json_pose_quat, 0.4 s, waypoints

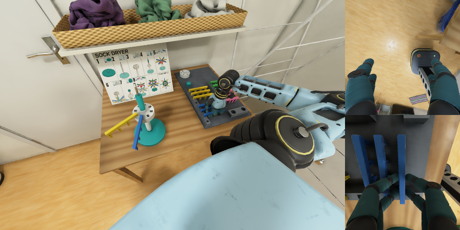R 282 -460 52, 1 5 -100, -94 34 0, 10, tips 19 -14 131, 19 13 131, -19 13 131, -19 -14 131. L 353 378 237, 0 0 -100, 0 -100 0, 112, tips 19 66 131, 19 -66 131, -19 -66 131, -19 66 131. Base. Head -38 54. Camera 109 -45 573, 46 -36 -81, -62 -79 0
{"right": {"position": [0.282, -0.460, 0.052], "rotation": [0.020, -0.576, 0.817, 0.017], "gripper": 0.010, "thumb": [0.019, -0.014, 0.131], "index": [0.019, 0.013, 0.131], "middle": [-0.019, 0.013, 0.131], "ring": [-0.019, -0.014, 0.131]}, "left": {"position": [0.353, 0.378, 0.237], "rotation": [0.001, 1.000, 0.000, -0.001], "gripper": 0.112, "thumb": [0.019, 0.066, 0.131], "index": [0.019, -0.066, 0.131], "middle": [-0.019, -0.066, 0.131], "ring": [-0.019, 0.066, 0.131]}, "base": [0.000, 0.000, 0.000], "head": [-0.663, 0.943]}

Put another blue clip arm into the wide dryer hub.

{"right": {"position": [0.293, -0.447, 0.095], "rotation": [0.021, -0.620, 0.784, 0.012], "gripper": 0.000, "thumb": [0.019, 0.012, 0.119], "index": [0.019, -0.019, 0.111], "middle": [-0.019, -0.022, 0.110], "ring": [-0.019, 0.021, 0.111]}, "base": [0.000, 0.000, 0.001], "head": [-0.654, 0.942]}
